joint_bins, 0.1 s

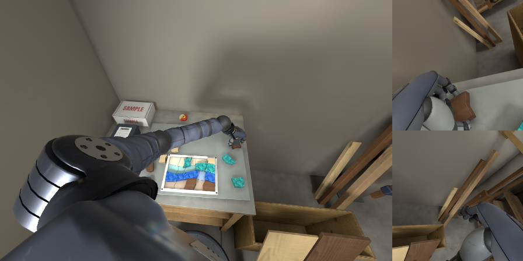R joints 52 73 -25 118 -109 90 -146, 487 -363 438, 0 0 -100, 100 0 0, 96, tips 15 -12 123, 21 106 124, 4 106 125, -13 107 122, -28 104 102. L joints 36 26 -44 64 50 -45 -12, 629 192 33, 0 0 -100, -86 51 0, 30, tips 15 -15 124, 15 -76 125, 7 -43 73, -10 -40 65, -21 -39 58. Torso joints 828. Head 40 50. Camera 109 50 735, 49 41 -77, 64 -77 0

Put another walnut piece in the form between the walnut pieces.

128 128 128 128 128 128 128 255 128 128 128 128 128 128 128 128 128 128 128 128 128 128 128 128 130 129 132 127 125 131 38 128 128 128 128 128 128 128 128 127 128 128 127 128 128 127 128 128 128
